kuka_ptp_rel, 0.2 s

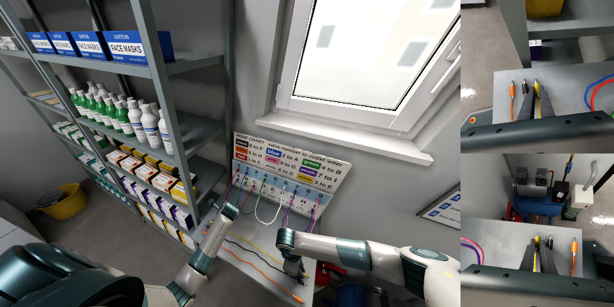R joints 58 22 -109 98 -129 93 9, 450 -180 837, 3 -43 -90, -99 14 -10, 12. L joints 5 -1 -8 98 -26 -98 89, 508 282 837, 13 42 -90, 99 -11 9, 12. Torso joints 934. Base. Camera 133 32 1672, 73 29 -61, 37 -93 0

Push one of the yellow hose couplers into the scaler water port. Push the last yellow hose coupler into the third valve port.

R: PTP_REL {A1 0.08, A2 0.37, A3 0.07, A4 0.77, A5 -0.26, A6 -0.08, A7 0.35}
R: GRIP(0.1)
L: PTP_REL {A1 -0.15, A2 0.12, A3 0.41, A4 0.73, A5 0.85, A6 -0.03, A7 -0.48}
L: GRIP(0.5)
